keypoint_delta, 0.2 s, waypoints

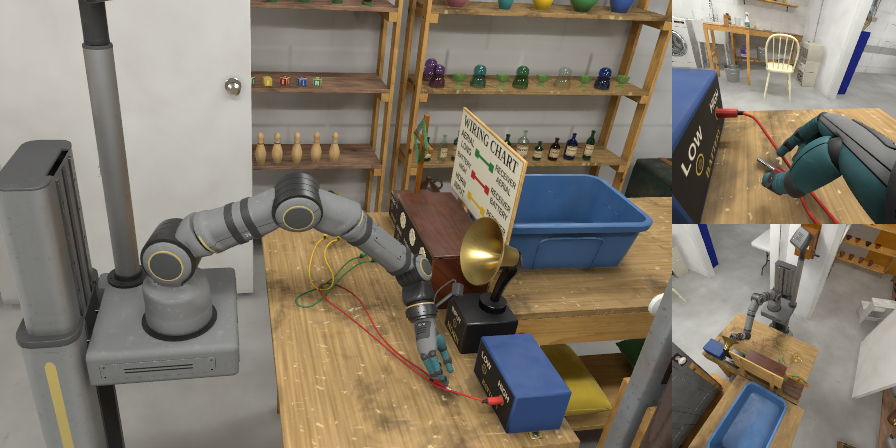R 268 810 880, 55 80 -25, -41 0 -91, 14, tips 12 21 105, 13 58 106, 5 36 62. Base. Camera 847, 3 48 88, 100 -6 0

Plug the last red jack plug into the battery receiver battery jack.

R504514495503499507500499498t500500500i500500500m500500500 B500500500
